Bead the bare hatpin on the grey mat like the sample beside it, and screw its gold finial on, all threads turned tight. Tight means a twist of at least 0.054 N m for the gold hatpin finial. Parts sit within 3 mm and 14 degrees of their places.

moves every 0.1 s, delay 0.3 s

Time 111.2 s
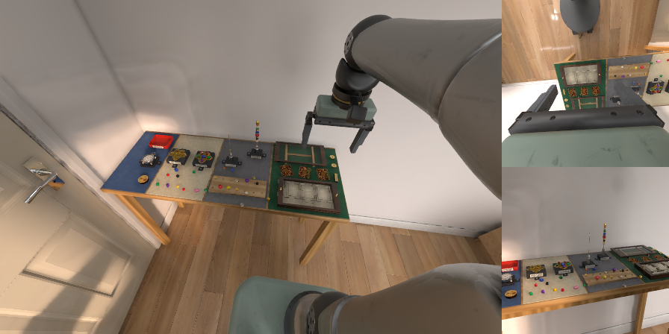C549 R549586339500600500401500515110e540520249

hold
R496502503500499500500
R490505507499496500460
R483511512498492500460
R476517517496489500460
R470524521495485500460
R468529523495481500479
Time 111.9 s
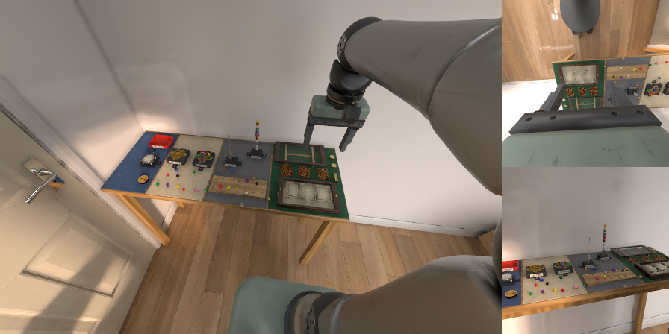C549 R547588341500600499401500510070e540520251

R469530522495479500500
R470531521494478499500
R471532521494478498500
R472534521494477498500
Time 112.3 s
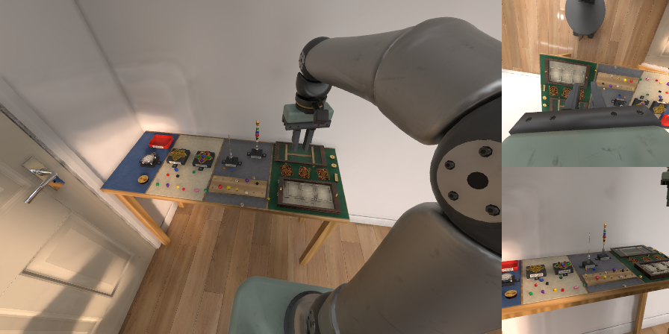C549 R534599350502600491401500485021e541521265

R473534519494476497500
R474534519494476496500
R474534519495475496500
R476535518495475496500
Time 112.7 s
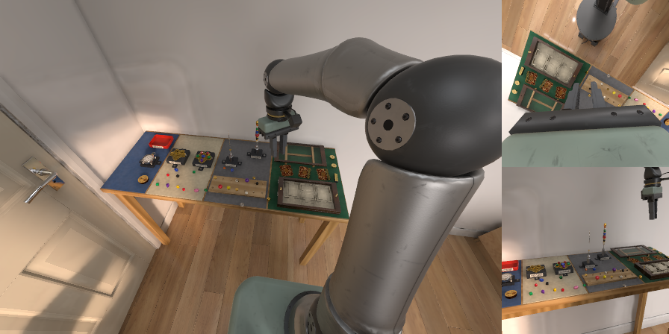C549 R521613359509598483412500452021e540526284

R477535517496476495500
R477536518497476494500
R477537517497476494500
R477538517497476494500
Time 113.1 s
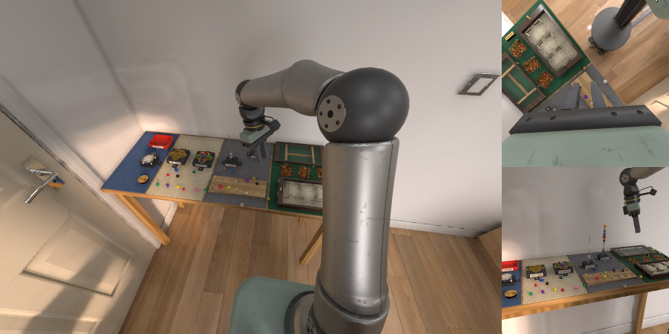C549 R510629367523596481436499423021e535536303

R477540517498476494500
R478541516499478494500
R479542515500479494500
R480543515500480494500
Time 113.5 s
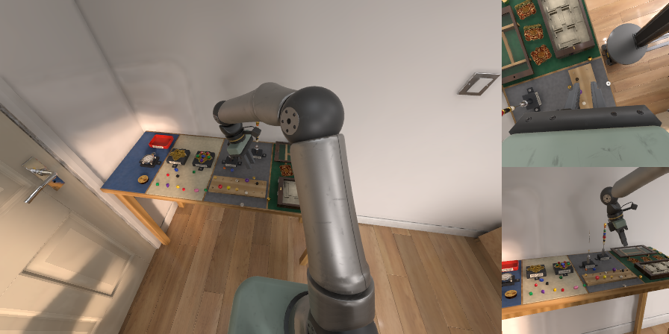C549 R500646375538592487469499405021e525548316

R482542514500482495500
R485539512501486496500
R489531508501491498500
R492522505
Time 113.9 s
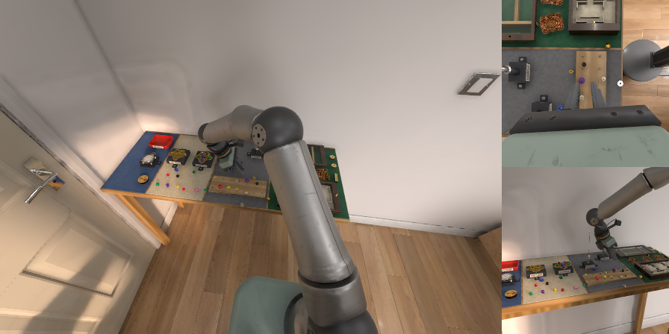C549 R490664382548588499500499400021e514562325

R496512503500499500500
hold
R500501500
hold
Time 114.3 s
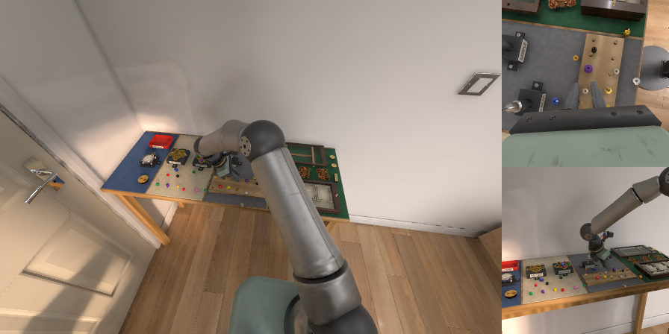C549 R486677385550586505511500401021e507573328

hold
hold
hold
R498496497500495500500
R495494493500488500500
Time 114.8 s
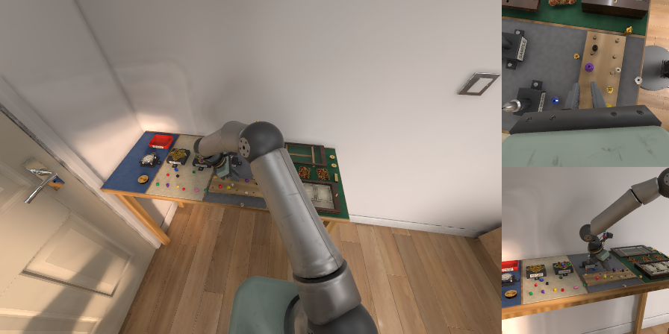C549 R486677385550586505511500401021e506574329

R491495490501482500500
R489499490500479500500
R491503491500482500500
R494506494500487500500
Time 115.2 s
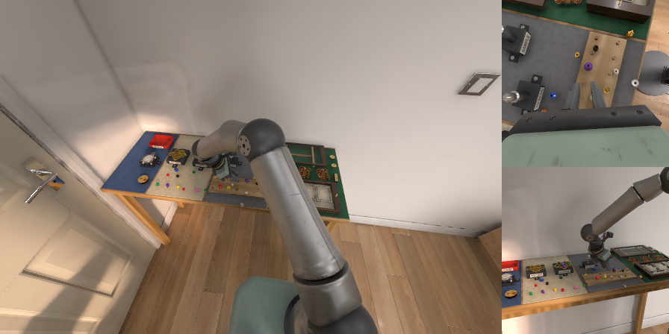C549 R484676383549586512523500403021e506571327

R497504497500493500500
hold
hold
hold
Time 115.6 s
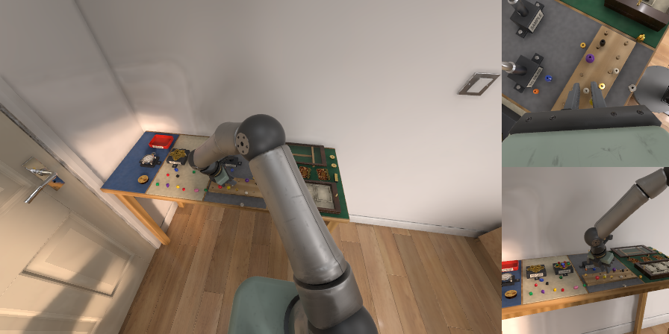C549 R481677380545586523546500411021e505566324

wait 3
R500504500
R500507501
R499510501
R500510500
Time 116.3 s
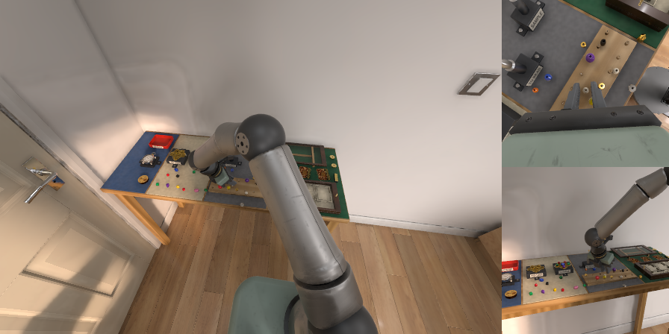C549 R481677380545586524546500411021e505565323

R500508500
R500505500
hold
hold
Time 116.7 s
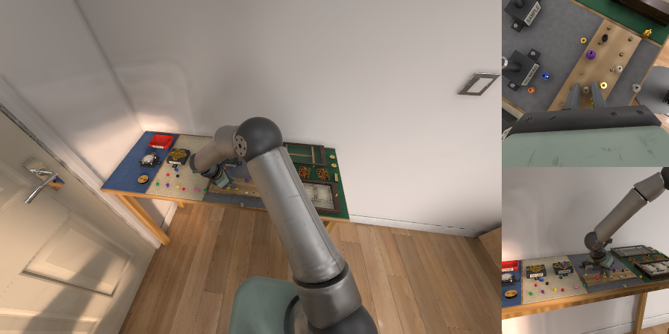C549 R481681380545586524546500411021e504568324

R501500500500500500489
hold
R500500500
R500500500500500500497
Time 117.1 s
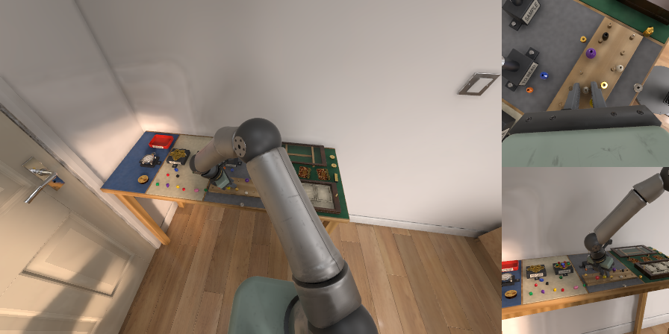C549 R481682380545586524546500411020e504569325

R500500500500500500497
R500500500500500500497
R500500500500500500497
R500500500500500500497
R500500500500500500497
R500499500500500500497
R500494500500500500497
R500487500500500500497e506493499
R500476502500499500497
R499465504500498500497
R498456507500496500497
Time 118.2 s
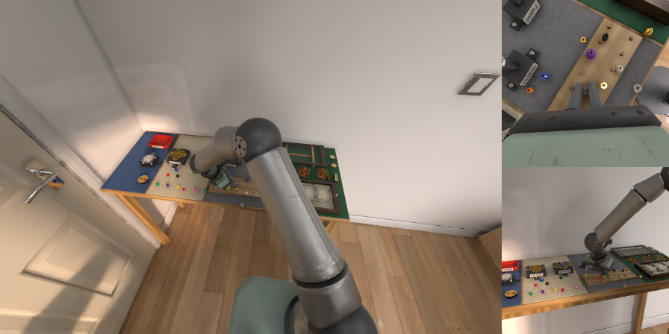C549 R481681380545586524546500411012e504568324

R498452512500495500497
R498451517500494500497
R496452520500494500497
R495454524500494500497
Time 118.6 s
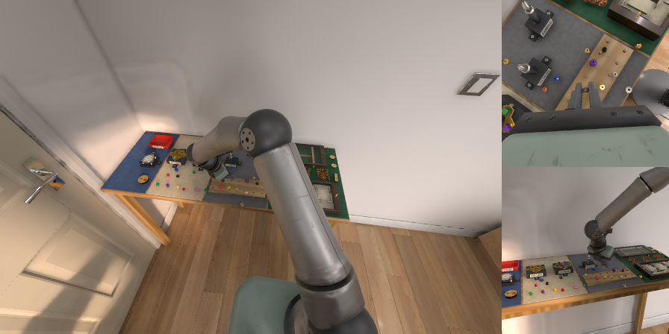C549 R480667382544586525550500413012e508560321

R495457529500493500497
R495460534500493500497
R494465538500494500497
R494476539500495500497
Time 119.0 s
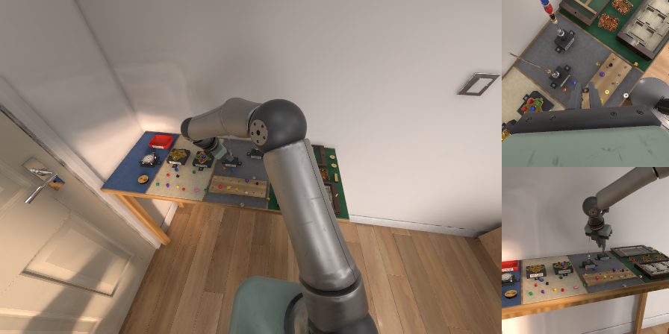C549 R479646391541586529557500418012e513554318

R494487537500496499497
R495496529501498499497
R496501519501499500497
R499501509501499500497
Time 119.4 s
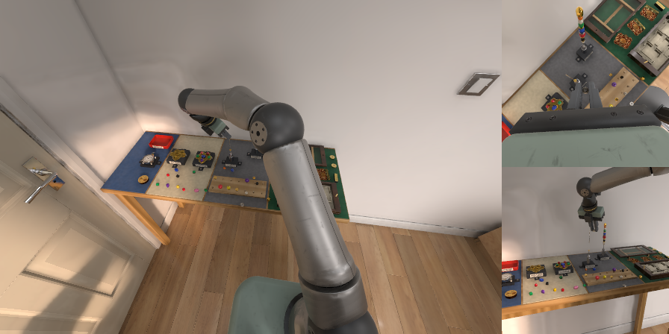C549 R476631407538587532565500424012e512559322

R500500503501500500497
R500500500500500500497
R500500500500500500497
R500501500500500500497
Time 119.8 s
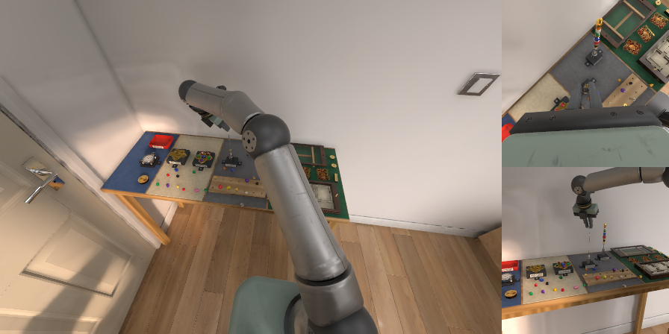C549 R475630416538586533566500425012e508567326

R500500500500500500497
R500500500500500500497
R500500500500500500497
R500500500500500500497
R500500500500500500497
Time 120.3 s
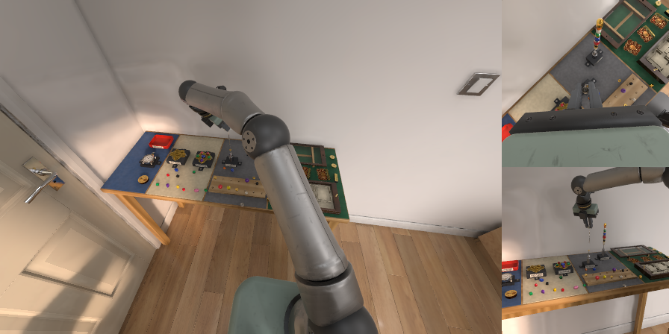C549 R475630416538586534566500425012e508567326

R500500500500500500497
R503500503500500500497
R506501505500500500497
R507503505500500500497
R504503504500500500497
R502504502500500500497
R500504500500500500497
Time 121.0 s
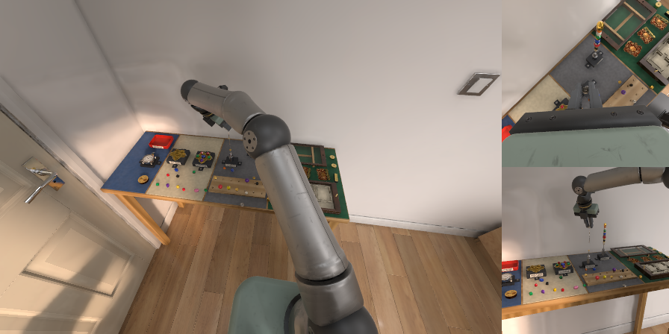C549 R476630417538586534566500425012e509568326

R500505500500500500497
R500508500500500500497
R500514500500500500497
R500521500500500500497
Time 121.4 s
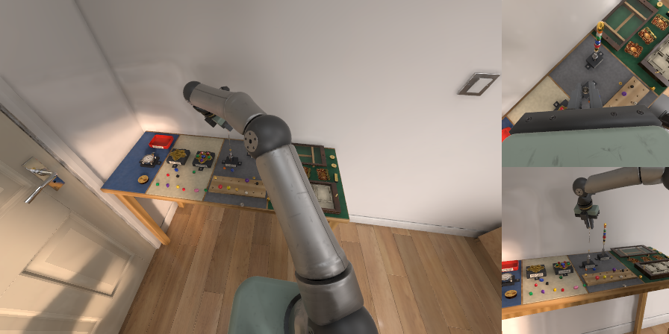C549 R477632418538586534566500425012e509568327

R499533500500500500497
R500541500500500500497e501514508
R500543500500500500497
R500539500500500500497
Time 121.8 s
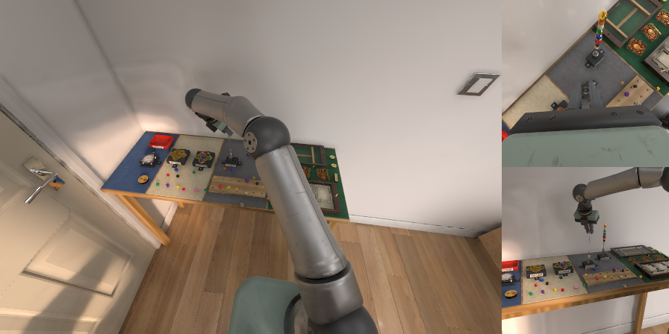C549 R477640418538586533566500425012e509570328

R499530499500500500505
R500520500500500500510
R500508500
R500502500
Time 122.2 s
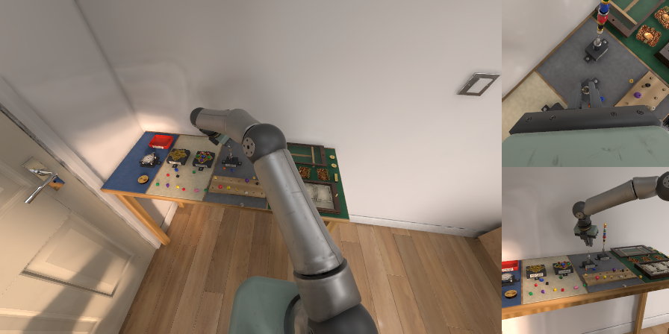C549 R477658418538586533566499425012e508577331

hold
hold
hold
R494499494
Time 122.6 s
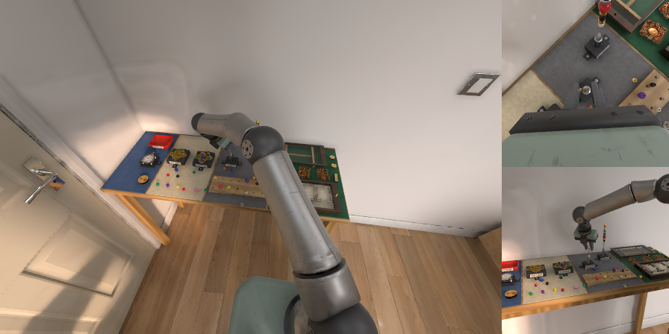C549 R477661418538586533566500425022e508579332

R487500487
R480502477
R477507468
R476514462500499500500
R477522461
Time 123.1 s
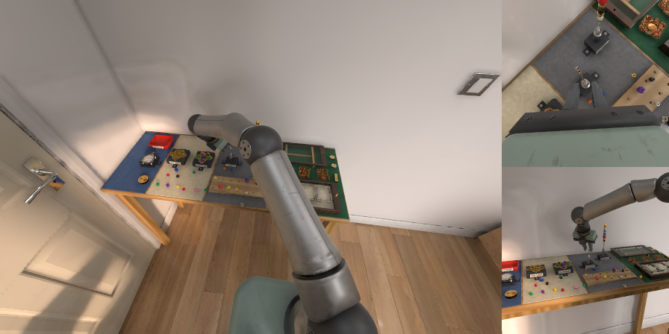C549 R473661414538586533566500425022e506578331

R482527465500499500500
R486529471
R492524481
R495517490
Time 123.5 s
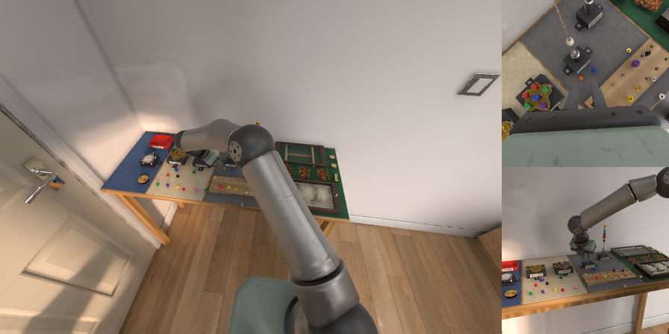C549 R463668398538586534567500426022e501574326

R498509496
hold
hold
hold
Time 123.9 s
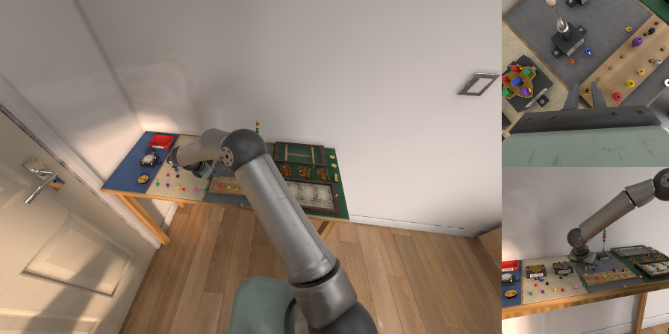C549 R460678391538586534567500426022e497576325

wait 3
R500505500
R500509500
R499508500
R499504500
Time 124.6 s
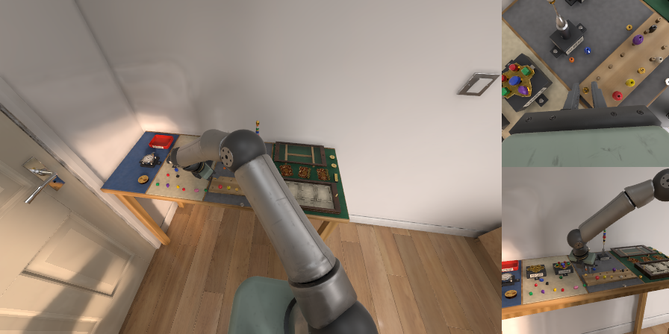C549 R460678390538586534567500426022e496576325

R500502500
hold
R500500500500500500487
hold
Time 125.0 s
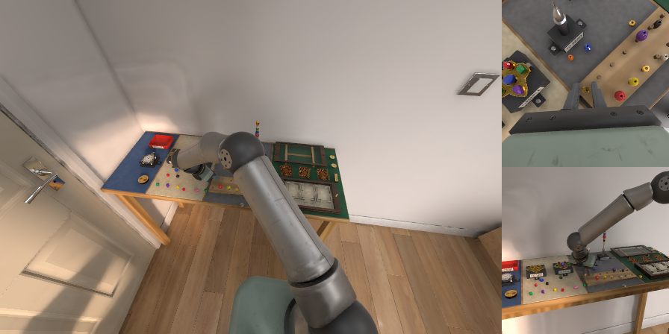C549 R459681390538586534567500426022e496578325

hold
hold
hold
hold
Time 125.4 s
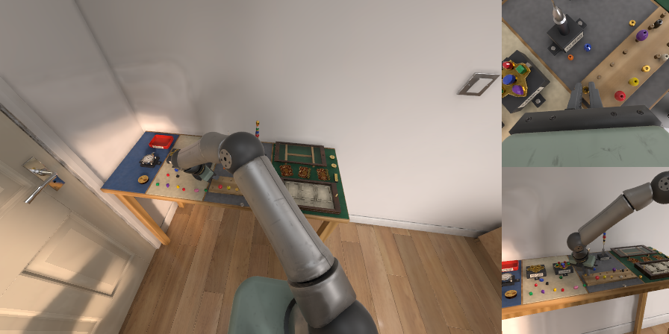C549 R459681390538586534567500426013e495578325

R500495500
R501488501e506494500
R501477502
R502468503
R504459505
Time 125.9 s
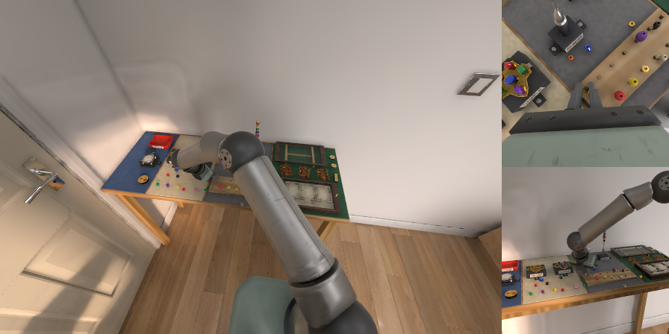C549 R460680390538586534567500426013e496578325

R506454509
R508452513
R510454515500501500500
R512456519
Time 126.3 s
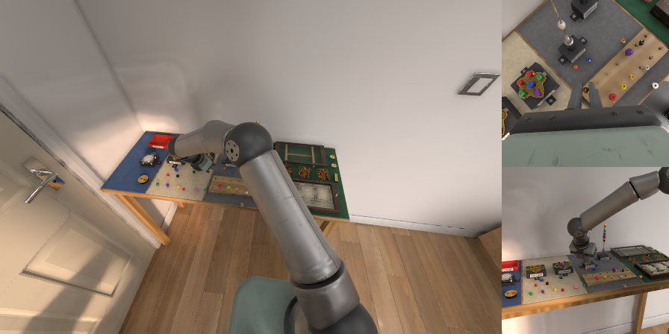C549 R461664392538586534567500426013e500570324

R514458522
R517461527
R519467529
R519477530500501500500
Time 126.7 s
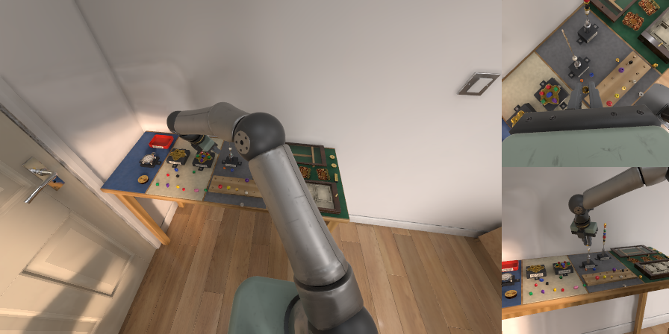C549 R465646398538586534567500426013e505563322

R519487529
R514496523
R510500515
R504501507
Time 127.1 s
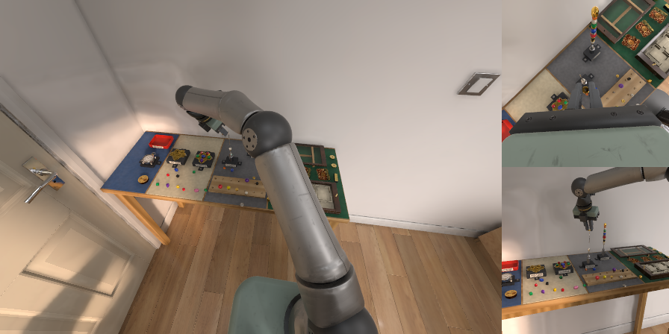C549 R474631412538586533566500425013e508564324

R501501502
hold
hold
R499502500
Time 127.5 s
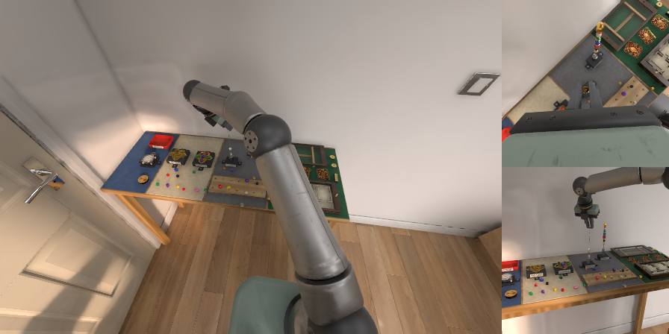C549 R477631418538586533566500425013e509568327

R499505499
R500507499
R500507500
R500513500
R500520500
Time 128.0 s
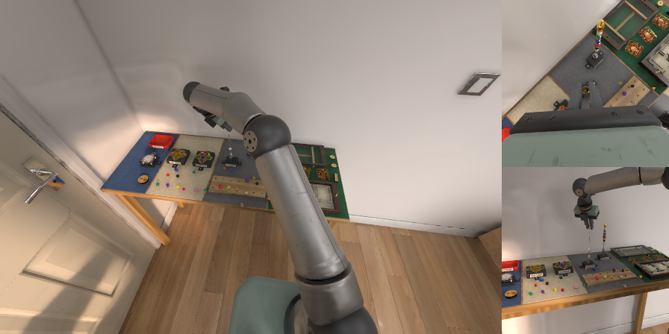C549 R477632418538586533566500425013e509568327

R500529500
R500537500e501513508
R500539500
R500535501
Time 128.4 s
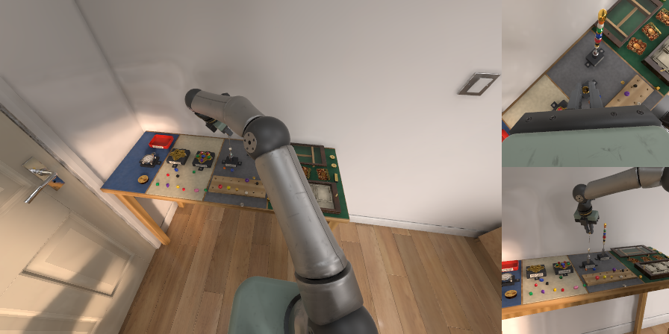C549 R477639418538586534566500425013e509570328

R499526499
R500517500500500500510
R500507500500500500508
R500502500
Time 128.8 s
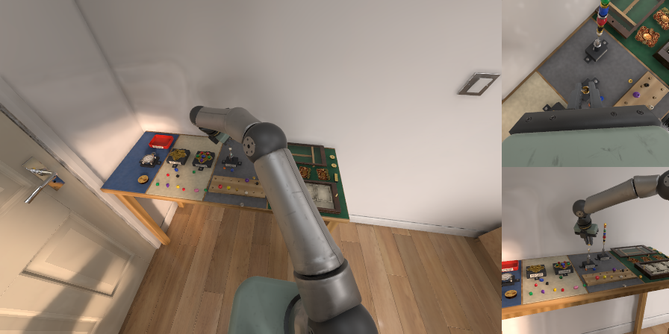C549 R477654418538586533566500425013e508576331

hold
hold
hold
R495500495
R492501487
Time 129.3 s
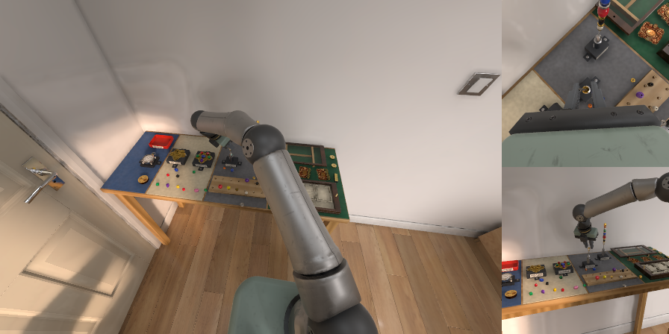C549 R477658418538586533566500425021e508578332

R493504476500504500500
R500507468500510500500
R511510465500517500500
R521511466500523500500
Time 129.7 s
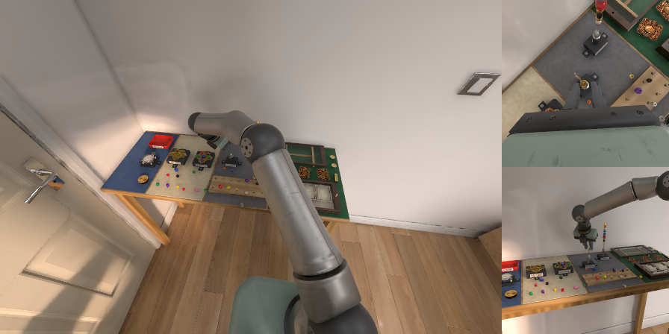C549 R475659414538586533566500425021e507576331

R528511470500526500500
R530510474499528500500
R532510477499528500500
R533510479500527500500
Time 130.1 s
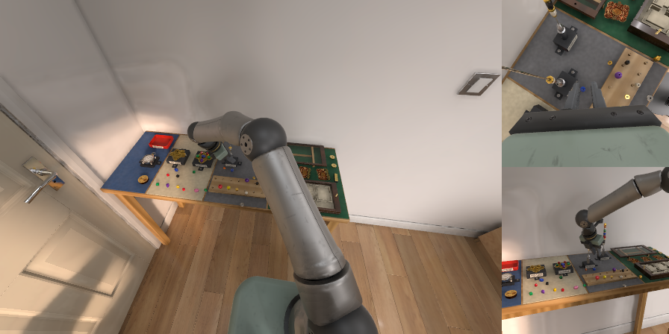C549 R481663399546586522542501409021e507570327

R534511480500527500500
R535512481499526500500
R532515483499522500500
R528516485500517500500e516502506
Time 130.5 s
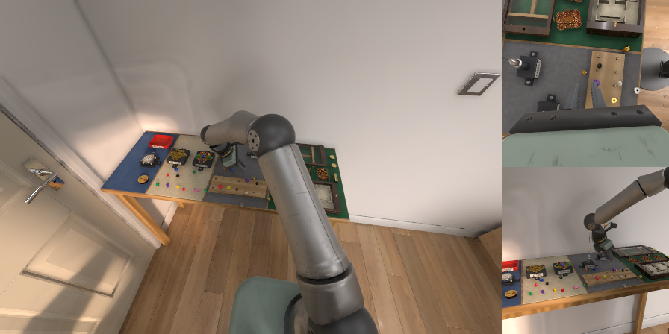C549 R495668389551586501501501400021e511568328

R518515489500510500500
R509512493
R502507496
hold
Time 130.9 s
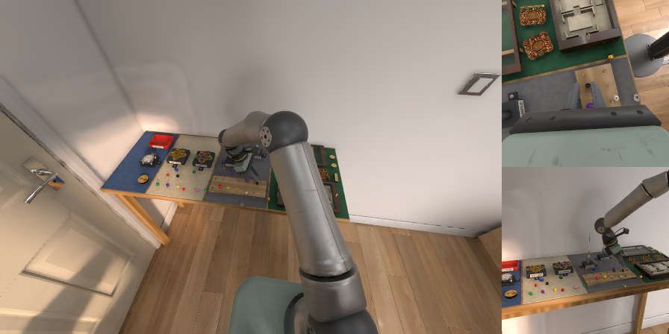C549 R507673382549586486473500404021e518568330

hold
hold
hold
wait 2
R500504501
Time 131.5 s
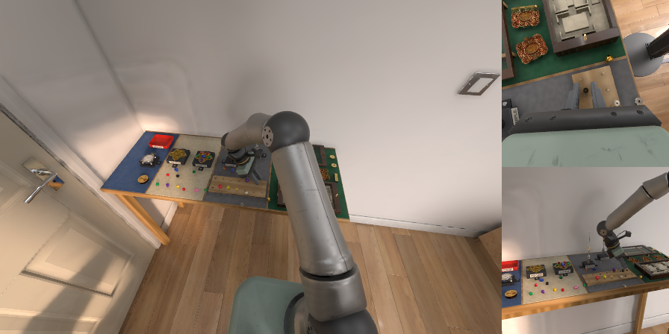C549 R509677380548586485470500405021e519568331

R500508501
R500510500
R500510500
R500509500
R500506500
hold
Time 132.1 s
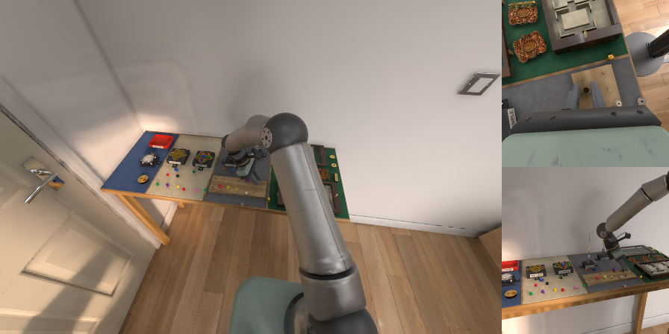C549 R509679381548586485470500405021e519570332

hold
R499500500500500500488
hold
R500500500
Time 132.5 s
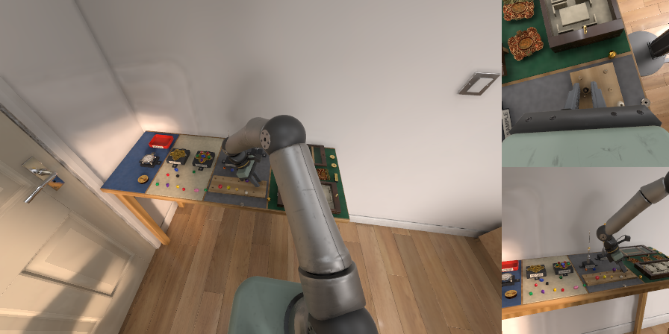C549 R509682381548586485470500405021e518572332

hold
hold
R500500500500500500496
hold
hold
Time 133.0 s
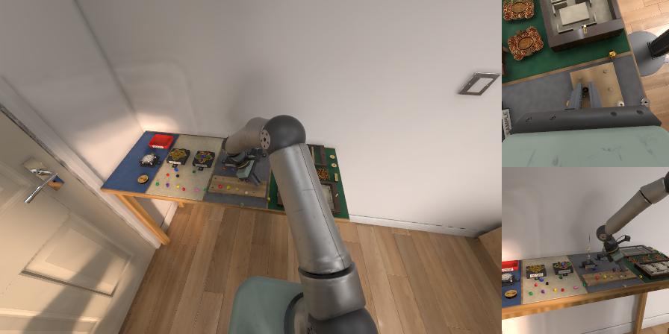C549 R509682381548586485470500405012e518572332

R500494500
R500487501
R498477502500496500500
R497468504500491500500
R493458508500487500500
R491454511500483500500
